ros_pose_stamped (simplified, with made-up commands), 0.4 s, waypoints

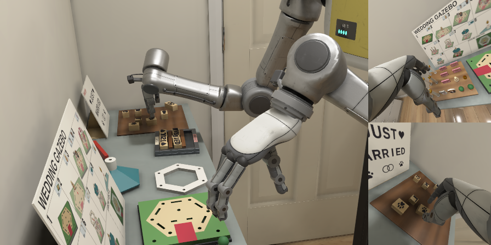R 432 -623 54, 0 0 -100, -17 -98 0, 17, tips 15 27 134, 17 74 136, 7 47 80, -11 43 71. L 552 200 218, 0 0 -100, -100 0 0, 104, tips 9 10 133, 25 -112 135, 6 -113 135, -11 -113 131. Base. Camera 866 688 596, -36 -84 -39, -91 41 -5
right_pose: {position: {x: 0.4324, y: -0.6233, z: 0.0536}, orientation: {x: 0.996, y: -0.087, z: -0.002, w: 0.002}}
right_gripper: {position: 0.0168}
right_thumb: {thumb_x: 0.0147, thumb_y: 0.0272, thumb_z: 0.1345}
right_index: {index_x: 0.0168, index_y: 0.0738, index_z: 0.1356}
right_middle: {middle_x: 0.0066, middle_y: 0.0465, middle_z: 0.0801}
right_ring: {ring_x: -0.0107, ring_y: 0.0431, ring_z: 0.0714}
left_pose: {position: {x: 0.5516, y: 0.1997, z: 0.2179}, orientation: {x: 0.707, y: -0.707, z: -0.001, w: 0.001}}
left_gripper: {position: 0.1037}
left_thumb: {thumb_x: 0.0088, thumb_y: 0.0099, thumb_z: 0.1331}
left_index: {index_x: 0.0249, index_y: -0.1124, index_z: 0.1349}
left_middle: {middle_x: 0.0065, middle_y: -0.1126, middle_z: 0.1353}
left_ring: {ring_x: -0.0113, ring_y: -0.1132, ring_z: 0.1313}
base: {forward: 0.0000, left: 0.0000, turn_left: 0.000}

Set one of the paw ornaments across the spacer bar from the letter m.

right_pose: {position: {x: 0.4323, y: -0.6234, z: 0.0344}, orientation: {x: 0.996, y: -0.087, z: -0.002, w: 0.001}}
right_gripper: {position: 0.0121}
right_thumb: {thumb_x: 0.0152, thumb_y: 0.0317, thumb_z: 0.1345}
right_index: {index_x: 0.0163, index_y: 0.0703, index_z: 0.1356}
right_middle: {middle_x: 0.0063, middle_y: 0.0473, middle_z: 0.0795}
right_ring: {ring_x: -0.0106, ring_y: 0.0432, ring_z: 0.0707}
left_pose: {position: {x: 0.5518, y: 0.1995, z: 0.2178}, orientation: {x: 0.707, y: -0.707, z: 0.000, w: 0.001}}
